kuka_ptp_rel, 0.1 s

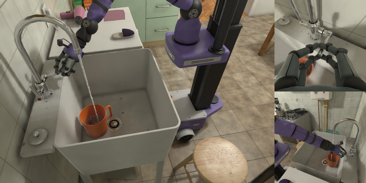R joints 7 49 31 91 36 -3 26, 756 227 370, 66 41 -63, 53 -85 1, 0, tips 18 -10 142, 18 3 142, -18 5 143, -18 -6 143. Torso joints 501. Camera 513 942 923, -11 -69 -72, -98 18 -2

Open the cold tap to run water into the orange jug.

PTP_REL {A1 0.03, A2 0.05, A3 -0.04, A4 -0.10, A5 -0.01, A6 0.10, A7 -0.01}
SET_thumb({thumb_x 0.0, thumb_y 2.7, thumb_z -2.5})
SET_index({index_x 0.0, index_y -3.0, index_z -3.5})
SET_middle({middle_x 0.0, middle_y -3.1, middle_z -4.4})
SET_ring({ring_x 0.0, ring_y 3.2, ring_z -4.0})
